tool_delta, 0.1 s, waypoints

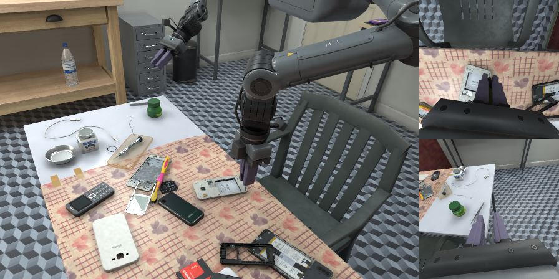R -177 459 1179, -58 57 -58, -71 0 71, 22. L 123 529 617, 0 100 0, 40 0 -92, 10. Base. Camera 579, 3 56 83, 100 -5 0

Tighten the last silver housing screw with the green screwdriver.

R500500500500500500500 L500499503500500558490 B500500500
